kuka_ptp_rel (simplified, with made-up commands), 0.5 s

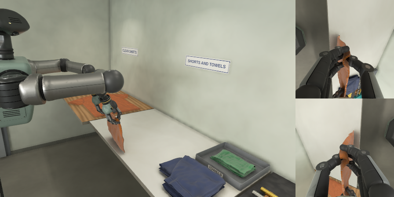R joints 95 18 -97 105 -83 -21 -4, 563 -36 226, 42 -1 -91, -91 -2 -42, 2, tips 0 -8 145, 23 -3 144, 0 12 149, -23 -1 145. L joints 89 38 -90 115 -84 -25 -15, 562 150 225, 42 0 -91, 91 0 42, 0, tips 0 9 145, 23 2 144, 0 -9 148, -23 0 145. Torso joints 805. Base. Camera 98 -1042 722, 54 79 -30, 83 -55 5

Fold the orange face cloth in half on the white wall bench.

R: PTP_REL {A1 5.78, A2 -0.33, A3 -2.86, A4 -1.96, A5 2.95, A6 9.29, A7 -1.84}
R: GRIP(0.0)
L: PTP_REL {A1 6.44, A2 -1.23, A3 -3.57, A4 -2.63, A5 0.85, A6 8.80, A7 -0.61}
L: GRIP(0.5)
